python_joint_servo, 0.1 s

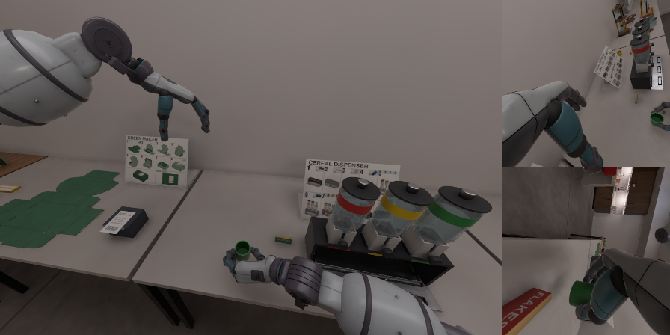R joints 72 34 -88 122 -142 24 123, 490 193 81, 66 56 -50, -65 76 0, 49, tips 22 22 153, 30 91 155, 5 92 154. L joints 117 85 -69 114 101 -76 -1, 581 425 484, 0 1 -100, -84 54 0, 110, tips 21 7 153, 30 -123 155, 6 -123 155. Torso joints 483. Base. Camera 196 35 685, 76 33 -56, 39 -92 0
right.servo_j([1.257, 0.599, -1.538, 2.122, -2.478, 0.417, 2.145])
right.gripper.move(0.049)
right.move_thumb(0.022, 0.022, 0.153)
right.move_index(0.030, 0.091, 0.155)
right.move_middle(0.005, 0.092, 0.154)
left.servo_j([2.043, 1.483, -1.200, 1.997, 1.771, -1.330, -0.013])
left.gripper.move(0.110)
left.move_thumb(0.021, 0.007, 0.153)
left.move_index(0.030, -0.123, 0.155)
left.move_middle(0.006, -0.123, 0.155)
torso.move(0.483)
base.move(0.000, 0.000, 0.000)

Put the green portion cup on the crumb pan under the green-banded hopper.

right.servo_j([1.260, 0.722, -1.538, 2.177, -2.477, 0.365, 2.156])
right.gripper.move(0.034)
right.move_thumb(0.023, 0.036, 0.151)
right.move_index(0.029, 0.083, 0.153)
right.move_middle(0.006, 0.087, 0.153)
left.servo_j([2.042, 1.484, -1.201, 1.997, 1.770, -1.331, -0.014])
left.move_thumb(0.021, 0.008, 0.153)
left.move_index(0.030, -0.122, 0.155)
left.move_middle(0.006, -0.122, 0.154)
